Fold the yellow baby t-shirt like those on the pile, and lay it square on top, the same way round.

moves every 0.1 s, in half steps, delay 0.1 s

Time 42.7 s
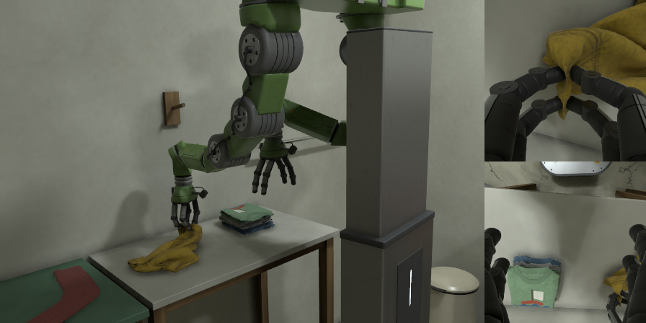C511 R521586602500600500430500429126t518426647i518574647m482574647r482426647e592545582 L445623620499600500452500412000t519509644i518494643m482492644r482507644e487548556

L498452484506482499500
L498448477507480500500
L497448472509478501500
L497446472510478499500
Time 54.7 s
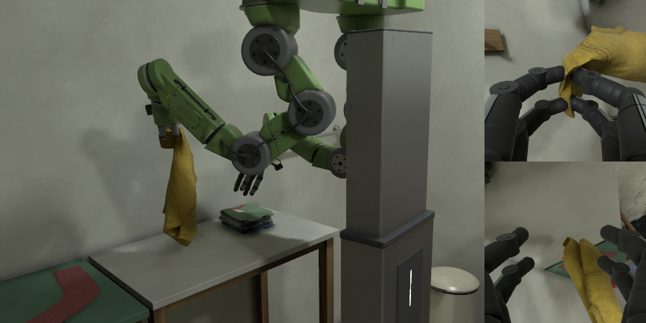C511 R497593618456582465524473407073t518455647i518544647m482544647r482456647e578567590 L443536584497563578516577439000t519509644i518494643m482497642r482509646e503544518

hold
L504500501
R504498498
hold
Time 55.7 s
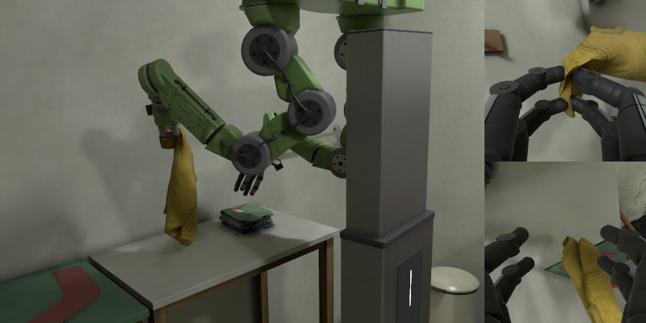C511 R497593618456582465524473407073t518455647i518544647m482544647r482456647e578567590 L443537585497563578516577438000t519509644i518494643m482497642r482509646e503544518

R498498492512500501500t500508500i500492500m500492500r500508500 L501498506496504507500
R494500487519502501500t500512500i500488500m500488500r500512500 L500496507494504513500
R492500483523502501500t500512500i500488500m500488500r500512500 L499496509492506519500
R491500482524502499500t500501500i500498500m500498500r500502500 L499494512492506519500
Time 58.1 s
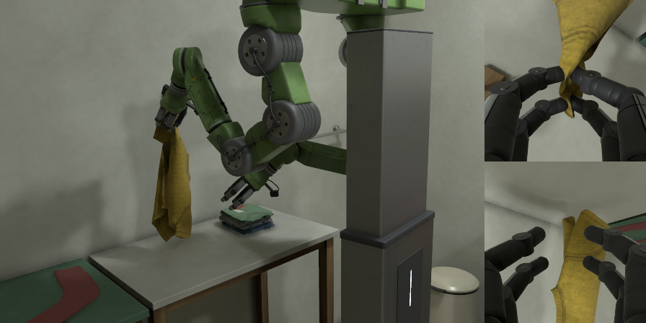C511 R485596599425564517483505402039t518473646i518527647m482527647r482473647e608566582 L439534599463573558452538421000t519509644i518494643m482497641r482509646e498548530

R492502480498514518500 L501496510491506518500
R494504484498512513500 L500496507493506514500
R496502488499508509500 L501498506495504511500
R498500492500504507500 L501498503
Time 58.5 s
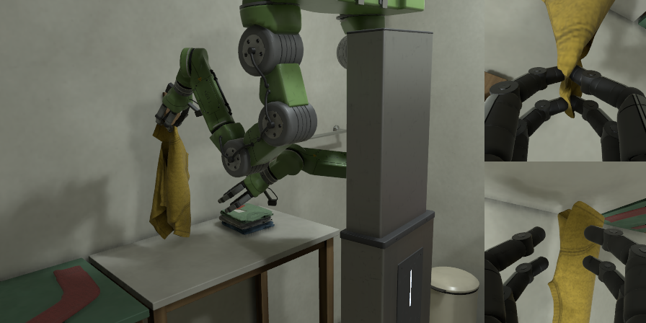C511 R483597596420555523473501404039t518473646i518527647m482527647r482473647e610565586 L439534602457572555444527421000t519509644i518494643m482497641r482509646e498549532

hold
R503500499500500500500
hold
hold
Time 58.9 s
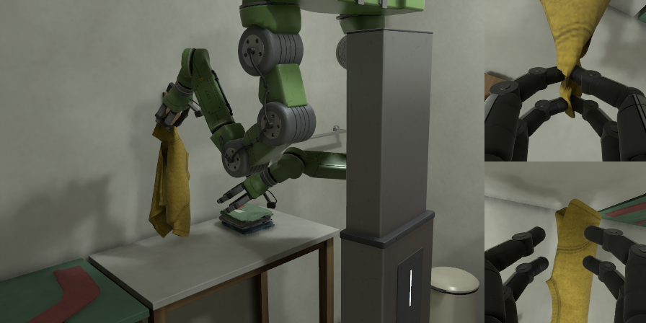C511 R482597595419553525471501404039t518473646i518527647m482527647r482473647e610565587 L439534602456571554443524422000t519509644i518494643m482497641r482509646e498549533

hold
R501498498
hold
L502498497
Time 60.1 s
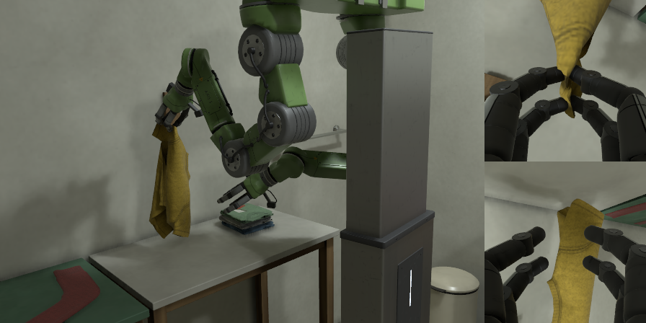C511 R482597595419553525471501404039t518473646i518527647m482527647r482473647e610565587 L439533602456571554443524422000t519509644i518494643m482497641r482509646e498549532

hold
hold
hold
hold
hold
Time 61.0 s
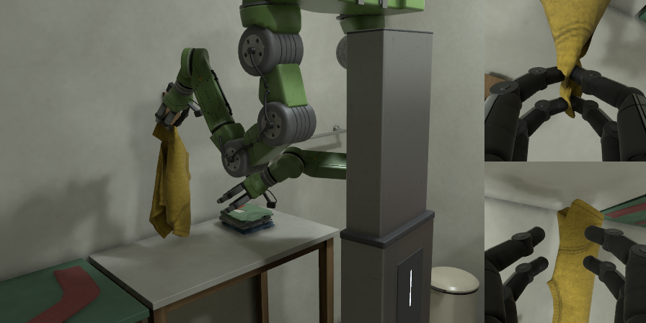C511 R482597595419553525471501404041t518472646i518528647m482528647r482472647e610565587 L439533602457571555441524423000t519509644i518494643m482497641r482509646e498549532

R494506501501498503500 L501498506500522500500
R493504500502498504500 L501498506500524500500
R492504502501498506500 L501496506500522500500e483496503
R492504502 L503496507500522500500
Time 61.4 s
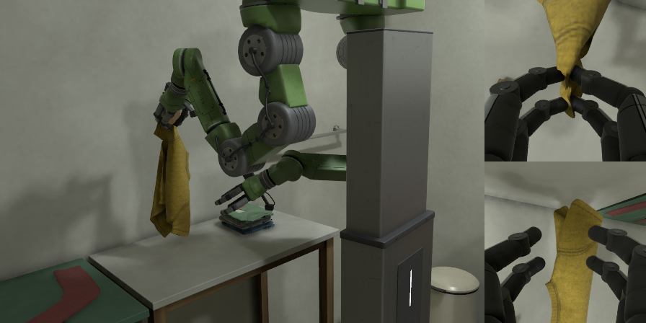C511 R480598595417550524473501404047t518469646i518531647m482531647r482469647e609566586 L439533604465571561430524433000t519509644i518494643m482497641r482509646e496548532

R493506503499498504500 L501496506500524500500
R493506503501498506500 L503496507500524500500
R493506503 L503496507500522500500
R494504501502500504500 L503496507500522500500
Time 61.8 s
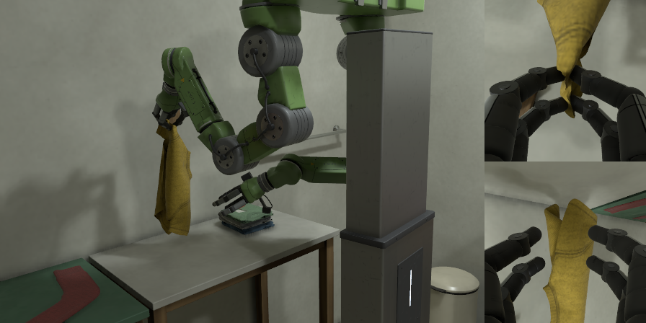C511 R478600596415548523474500404047t518469646i518531647m482531647r482469647e609566585 L439533606476571566420524445000t519509644i518494643m482497641r482509646e493547533

R494506501502498504500 L504496505502522501500
R493506500 L504496505502524501500
R492504502499498504500 L504496505500524500500
R492504502499498504500 L506496506500524500500
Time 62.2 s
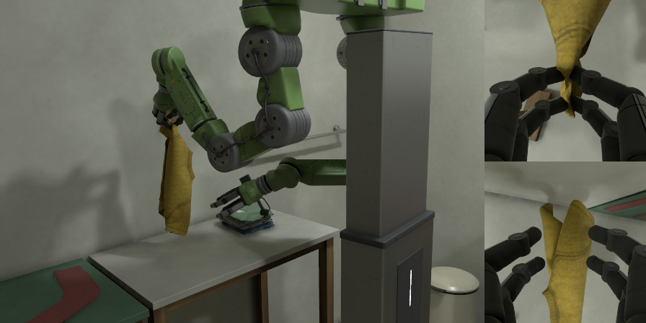C511 R476601597414546523475500403047t518469646i518531647m482531647r482469647e607567585 L440532608488571569412524460000t519509644i518494643m482497642r482509646e489545533

R493506503501498506500 L506498506500522500500
R493506503 L504498505500522500500
R493506503501498503500 L506496506500522500500
R492504502502498504500 L506496506500522500500
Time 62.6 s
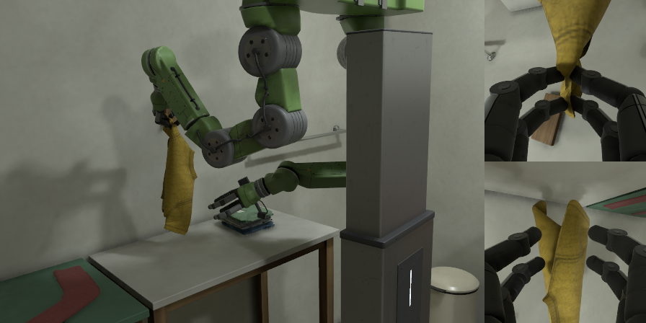C511 R474602597412543522476500403047t518469646i518531647m482531647r482469647e606567584 L441532609499571570406524475000t519509644i518494643m482497642r482509646e486543534

R494506501 L507496504500524500500
R494506501499498504500 L507496504500524500500
R493506503499498504500 L507496504502522501500
R493504503501498506500 L507498504502522501500
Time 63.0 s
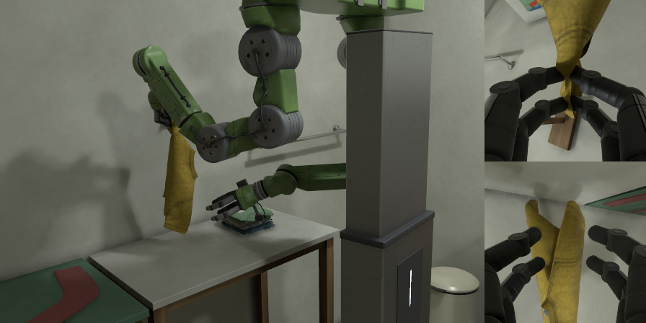C511 R472603598411540521477500403047t518469646i518531647m482531647r482469647e605568584 L442531611511571569403524491000t519509644i518494643m482497642r482509646e482539536

R494504501 L508496506500522500500
R494504501501500503500 L507496504500518500500
R494502501501500503500 L505496503500514500500
hold
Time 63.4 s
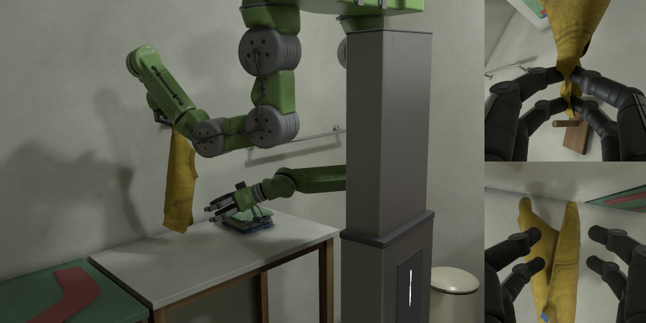C511 R471605599410538520478500402047t518469646i518531647m482531647r482469647e604568584 L443531612521571567403524505000t519509644i518494643m482497642r482509646e480536537

hold
hold
hold
hold
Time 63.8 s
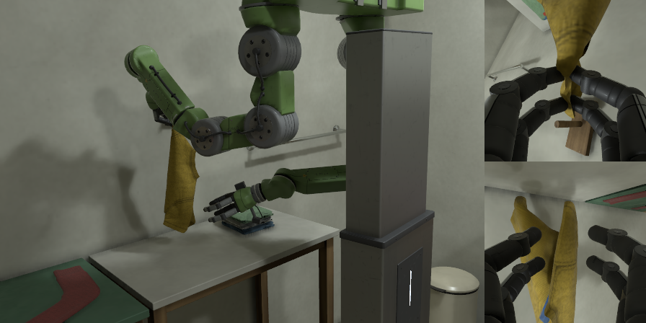C511 R470605599410537520478500402047t518469646i518531647m482531647r482469647e603568584 L443531612522571567403524507000t519509644i518494643m482497642r482509646e479535537

hold
hold
hold
hold
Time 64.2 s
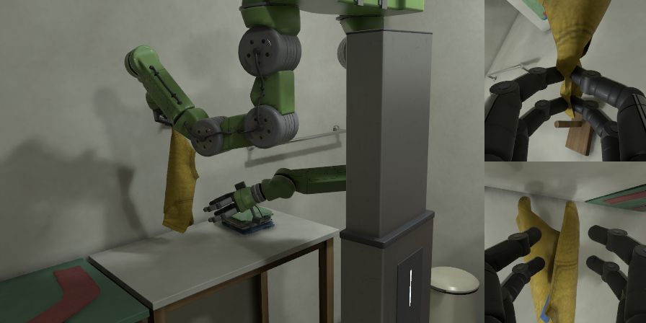C511 R470605599410537520478500402047t518469646i518531647m482531647r482469647e603568584 L443531612522571567403524507000t519509644i518494643m482497642r482509646e479535537

hold
hold
hold
hold
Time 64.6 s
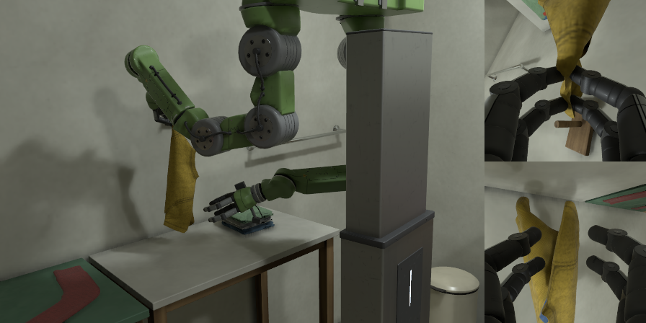C511 R470605599410537520478500402047t518469646i518531647m482531647r482469647e603568584 L443531612522571567403524507000t519509644i518494643m482497642r482509646e479535537

hold
hold
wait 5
R496504499e488486499
R487506501
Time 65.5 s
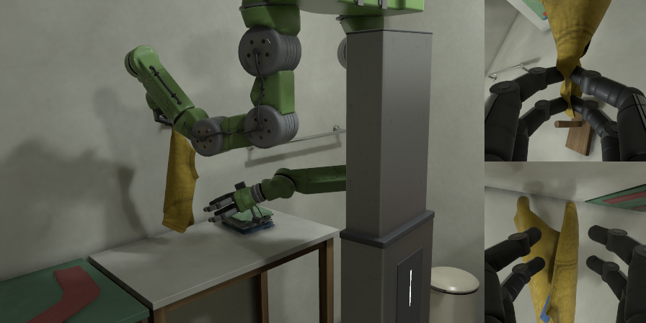C511 R470605599410537520478500402047t518469646i518531647m482531647r482469647e603568584 L443531612522571567403524507000t519509644i518494643m482497642r482509646e479535537

R476510503500498500500
R471516504
R466514504
R468514505
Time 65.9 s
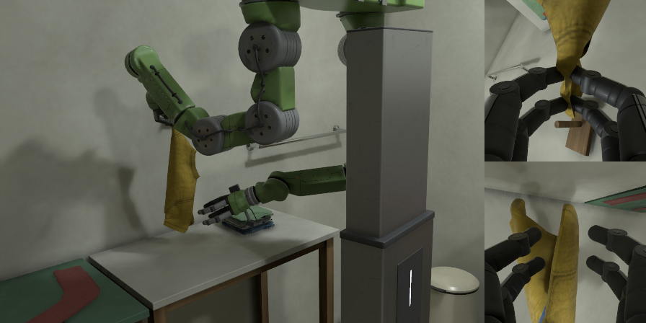C511 R465607600409537520479500402047t518469646i518531647m482531647r482469647e598567583 L443531612522571567403524507000t519509644i518494643m482497642r482509646e480535537

R468514505
R469514503500498500500
R467512502
R467510502
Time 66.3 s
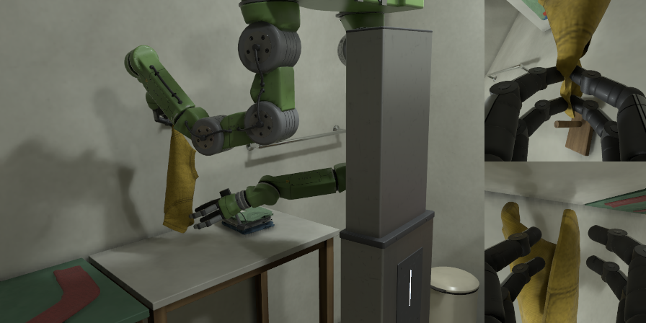C511 R458610601409537519479500402047t518469646i518531647m482531647r482469647e590568584 L443531612522571567403524507000t519509644i518494643m482497642r482509646e480535537

R467506502
R467504502
R466502501
R466504501
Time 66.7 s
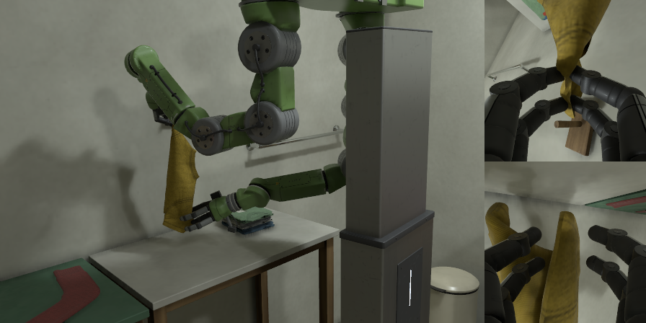C511 R450612602409537519480500402047t518469646i518531647m482531647r482469647e582568584 L443531612522571567403524507000t519509644i518494643m482497642r482509646e480535537

R473502501
R483500501
R493500500
hold
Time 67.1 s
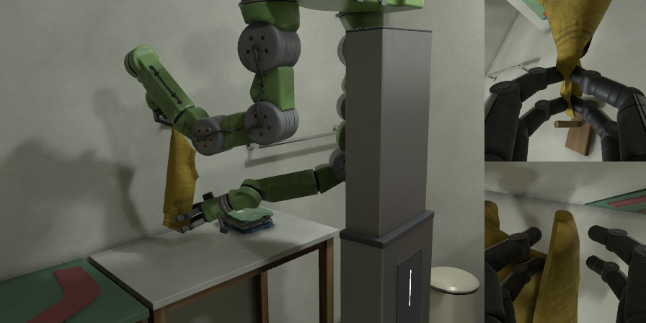C511 R444613602409537519480500402047t518469646i518531647m482531647r482469647e575568585 L443531612522571567403524507000t519509644i518494643m482497642r482509646e480535537

hold
R503498499
hold
hold
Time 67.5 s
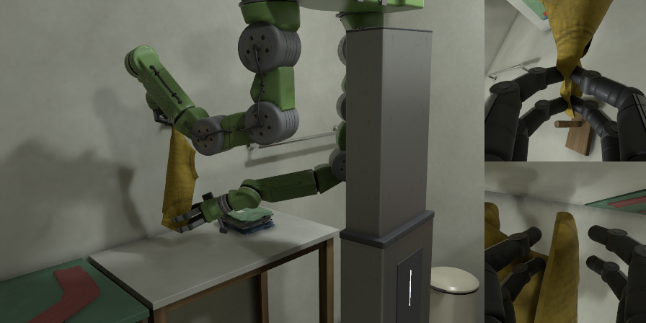C511 R444613602409537519480500402047t518469646i518531647m482531647r482469647e575568585 L443531612522571567403524507000t519509644i518494643m482497642r482509646e480535537

hold
hold
hold
hold
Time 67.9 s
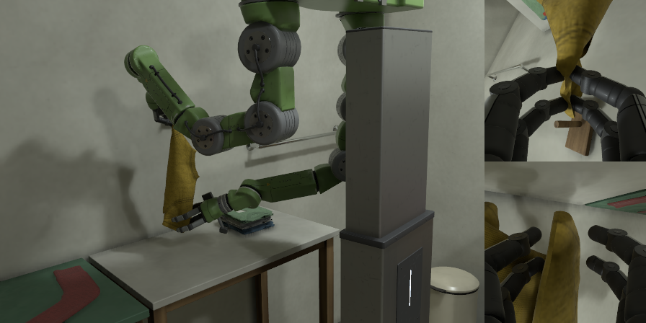C511 R444613602409537519480500402047t518469646i518531647m482531647r482469647e575568585 L443531612522571567403524507000t519509644i518494643m482497642r482509646e480535537

hold
hold
hold
hold
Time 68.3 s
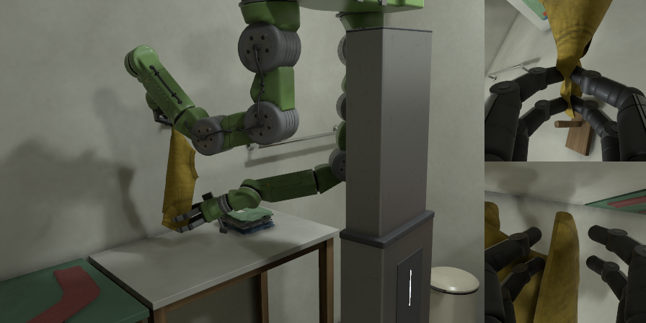C511 R444613602409537519480500402047t518469646i518531647m482531647r482469647e575568585 L443531612522571567403524507000t519509644i518494643m482497642r482509646e480535537

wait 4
R500498500t500505500i500495500m500495500r500505500
hold
R498498499i500495500m500495500r500505500
R497498501t500505500i500495500m500495500r500505500
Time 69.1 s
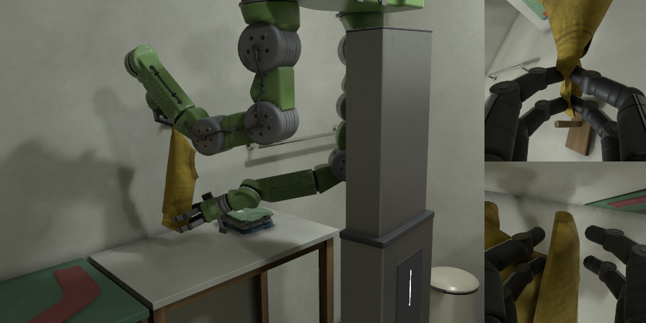C511 R444613602409537519480500402039t518473646i518528647m482528647r482472647e575568585 L443531612522571567403524507000t519509644i518494643m482497642r482509646e480535537

Ri500495500m500495500r500505500
R500498500t500504500i500495500m500495500r500505500
Rt500504500i500495500m500495500r500505500
Rt500504500i500495500m500495500r500505500
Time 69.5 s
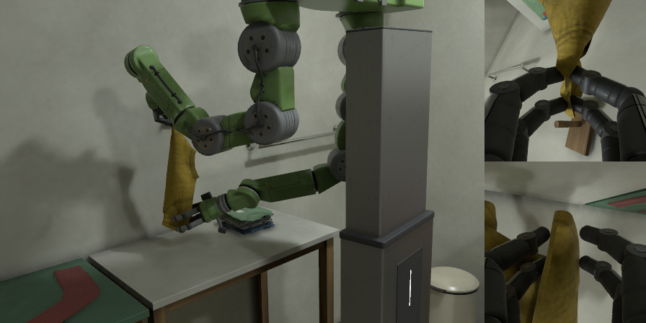C511 R443613602409537519480500402028t518478646i518522647m482522647r482478647e574567585 L443531612522571567403524507000t519509644i518494643m482497642r482509646e480535537

Rt500504500i500495500m500495500r500505500
Rt500504500i500495500m500495500r500505500
Rt500504500i500495500m500495500r500505500
Rt500504500i500495500m500495500r500505500
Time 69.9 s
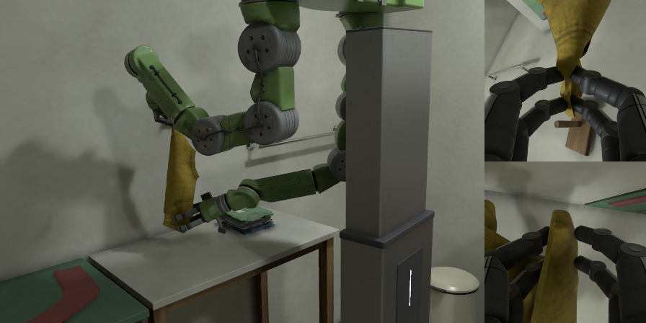C511 R443613602409537519480500402017t518483646i518516647m482516647r482484647e574567585 L443531612522571567403524507000t519509644i518494643m482497642r482509646e480535537

Rt500504500i500495500m500495500r500505500
Rt500504500i500495500m500495500r500505500
Rt500504500i500495500m500495500r500505500
Rt500504500i500495500m500495500r500505500
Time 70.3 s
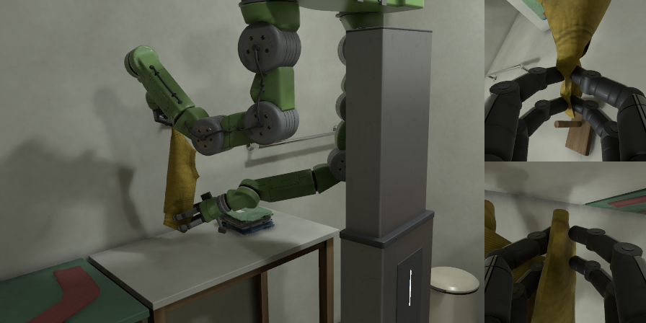C511 R443613602409537519480500402007t518488646i518511647m482511647r482489647e574567585 L443531612522571567403524507000t519509644i518494643m482497642r482509646e480535537

Rt500504500i500495500m500495500r500505500
Rt500504500i500495500m500495500r500505500
Rt500505500i500494499m500493499r500507499
Rt500506500i500493499m500492499r500508499
Rt500503499i500497499m500496498r500504498
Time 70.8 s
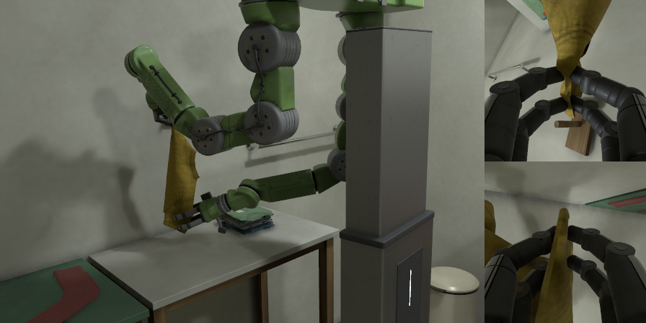C511 R443613602409537519480500402000t518491648i518508648m482508648r482492648e574567585 L443531612522571567403524507000t519509644i518494643m482497642r482509646e480535537

Rt500515493i500478489m500477489r500523489
Rt500527484i500462475m500462474r500538474
Rt500535477i500453463m500452462r500548462
hold
Rt500534477
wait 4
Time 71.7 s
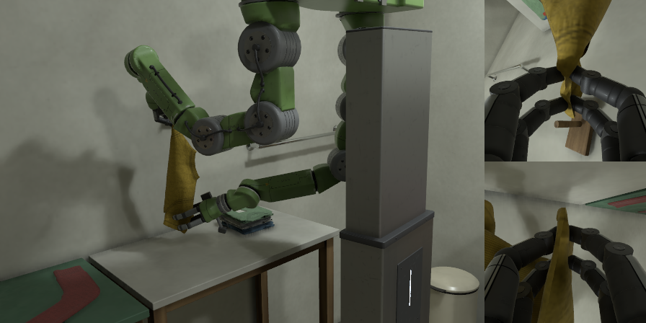C511 R443613602409537519480500402000t518493647i518506648m482508648r482492648e574567585 L443531612522571567403524507000t519509644i518494643m482497642r482509646e480535537

hold
hold
hold
hold
hold
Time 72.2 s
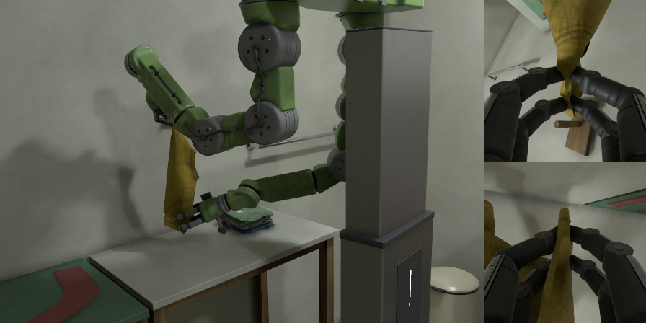C511 R443613602409537519480500402000t518494647i518507648m482508648r482492648e574567585 L443531612522571567403524507000t519509644i518494643m482497642r482509646e480535537

Ri500453462
hold
Rt500530479
hold
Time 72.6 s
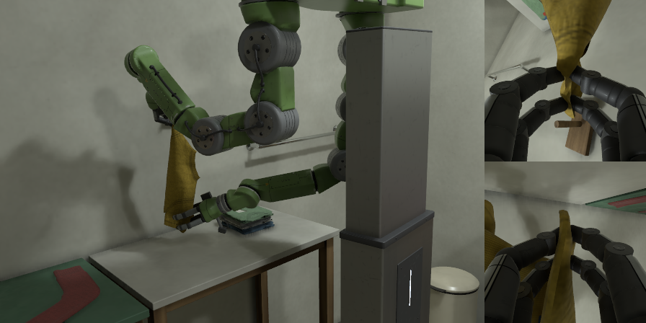C511 R443613602409538519480500402000t518497645i518508649m482508648r482492648e574567585 L443531612522571567403524507000t519509644i518494643m482497642r482509646e480535537

R502500501502500501500t500528481
hold
hold
hold
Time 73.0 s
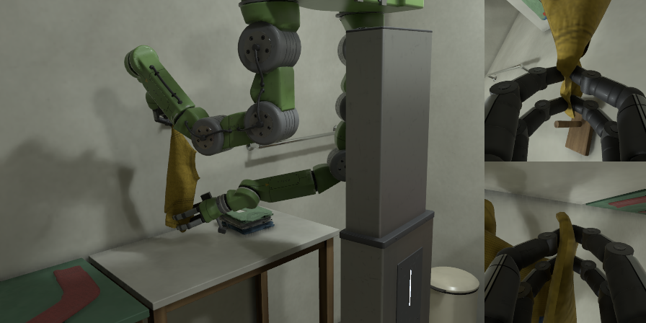C511 R443613602409537519480500402000t518498644i518509649m482508648r482492648e574567585 L443531612522571567403524507000t519509644i518494643m482497642r482509646e480535537

hold
Ri500451460
R503498499
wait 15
R509494501502498497500 L503500495499496497500
R515488503504498493500 L502502489499492494500
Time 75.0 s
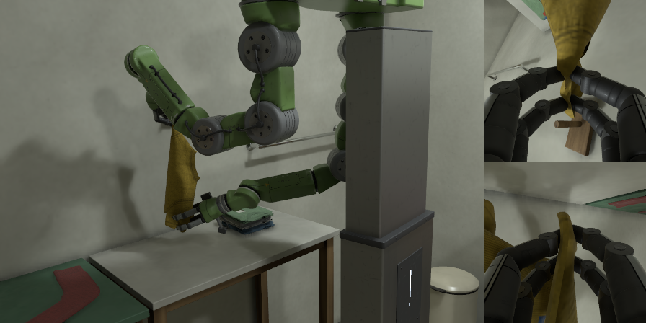C511 R443613602409537519480500402000t518499644i518509649m482508648r482492648e574567585 L443531612522571567403524507000t519509644i518494643m482497642r482509646e480535537

R523480506506496492500 L501502484498486489500
R529476507507494490500 L499502480497482486500
R532474507509494489500 L500504478497480486500
R532474507511494488500 L500504478496480488500
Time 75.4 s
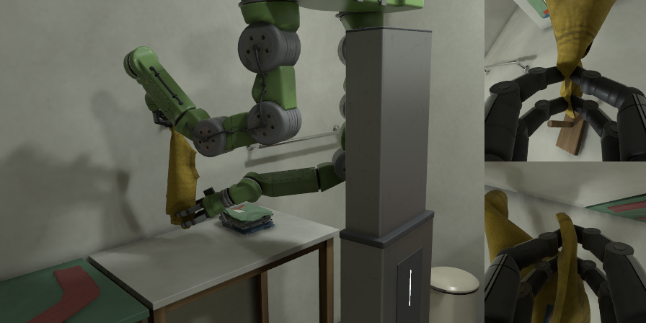C511 R447610604411542518483505402000t518499644i518509650m482507648r482492648e578568585 L443532609521570568405531497000t519509644i518494643m482497642r482509646e481535535

R531474508509494487500 L500504478494480487500
R529474507509494487500 L500504478496480485500
R529474507511494488500 L500502478497480486500
R531476508511494488500 L498504477497480486500
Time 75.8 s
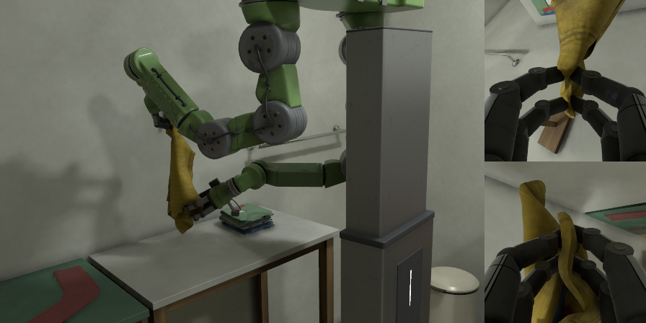C511 R453605605415549517488513402000t518499644i518509650m482507648r482492648e583568584 L442533604518570569410540482000t519509644i518494643m482497642r482509646e484536532

R531474508508496488500 L498504477497480486500
R532476507508496488500 L500504478496480485500
R531474508511494488500 L501504477496480485500
R531476508511494488500 L500504478496478485500
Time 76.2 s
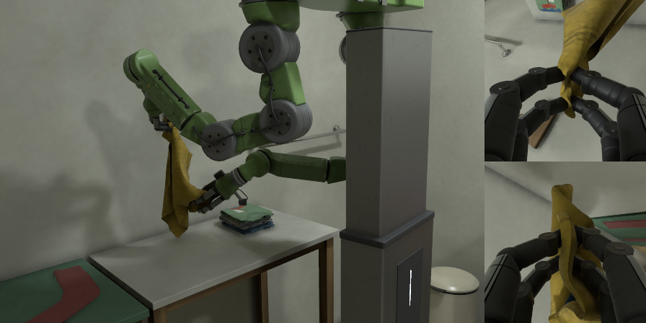C511 R460600607418555517493520402000t518499644i518509650m482507648r482492648e587567584 L441534600515570570419549468000t519509644i518494643m482497642r482509646e486537528

R531474508509494487500 L500504478497478486500
R532476507509494487500 L500502478497480486500
R529474507509494487500 L498502477497480486500
R529476507511496488500 L498504477494480487500
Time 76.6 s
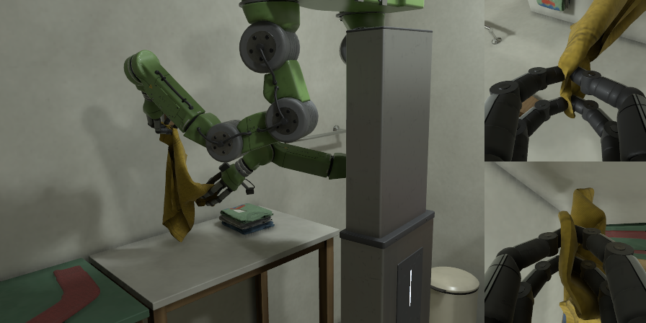C511 R466595608423562518500527404000t518499644i518509650m482507648r482492648e589567583 L441535595512571570430556455000t519509644i518494643m482497642r482509646e489537526

R529474507511496488500 L500506478496480485500
R532476507509494487500 L500504478497480486500
R531474508509494487500 L500502478497480486500
R531476508509494487500 L500504478496480485500
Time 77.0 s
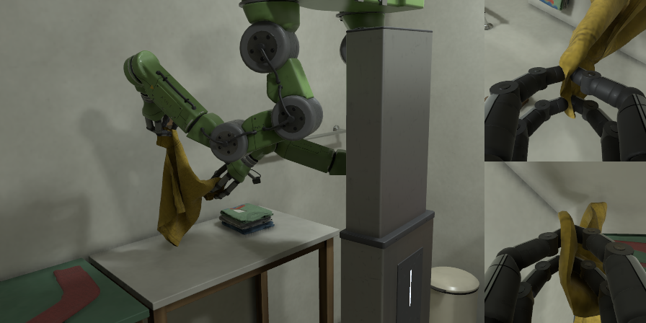C511 R472590610429567519507534406000t518499644i518509650m482507648r482492648e590566583 L440536591509571570444561444000t519509644i518494643m482497642r482509646e492537523

R528476504509494487500 L500506478496478485500
R525476502508494488500 L501510477496480488500
R523476498511494488500 L501514474496480488500
R521476497511496488500 L501516474496480485500
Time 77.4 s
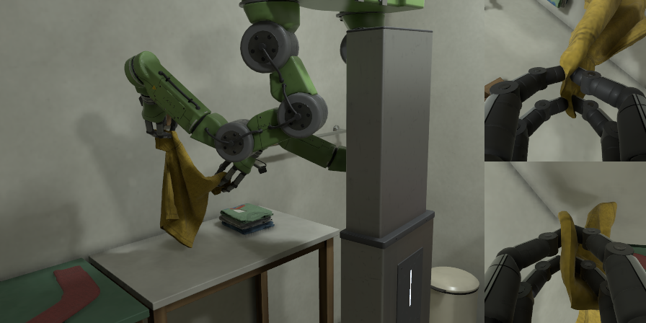C511 R478585611434572520514538409000t518499644i518509649m482507648r482492648e590566583 L439538586506573569460565435000t519509644i518494643m482497642r482509646e495537521

R518476495509496487500 L502516475496478485500
R518474495509494487500 L503518473497480486500
R518476495509494487500 L503518473497480486500
R521476494509494487500 L503518473496480485500
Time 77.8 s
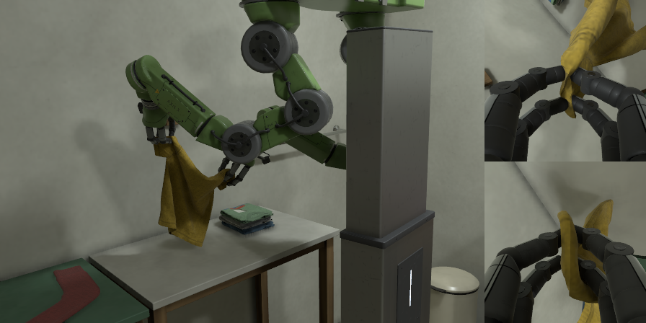C511 R482580611440577523521543412000t518499644i518509649m482507648r482492648e588565583 L439542580503574567477566428000t519509644i518494643m482497642r482509646e499537519

R521476494509494487500 L502518475496480485500
R521476494511494488500e483500503 L502518475497478486500
R519478496511494488500 L502516475497478486500
R519476496509494487500 L503518473496480485500
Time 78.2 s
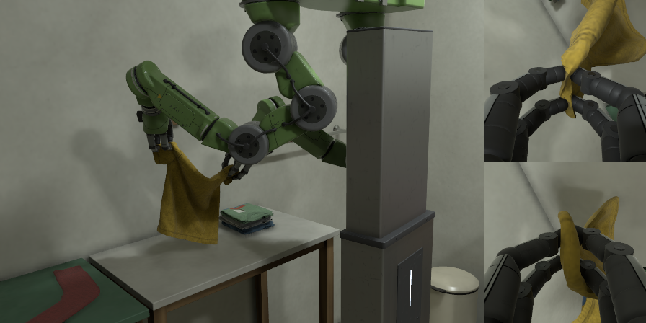C511 R486575610446580526529547416000t518499644i518509649m482507648r482492648e586564584 L439546575501575566496566425000t518509644i518494643m482497642r482509646e502538517

R521476494509494487500 L503518473496480485500
R519478493509494487500 L503518473494480487500
R519478496509496487500 L503516473496480488500
R503498499500500500500 L503498499500500500500
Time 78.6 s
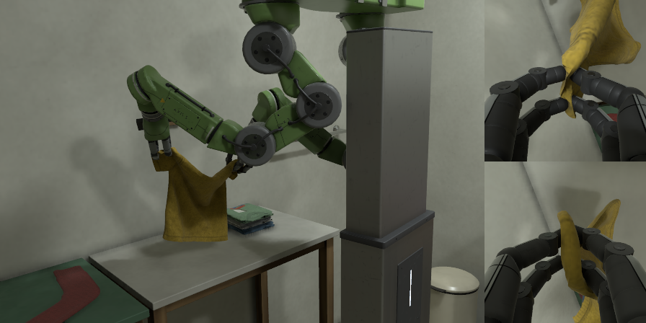C511 R490571609453583529537549421000t518499644i518509649m482507648r482492648e583563584 L439550570499577563514563424000t518509644i518494643m482497642r482509646e506538516

hold
hold
hold
hold
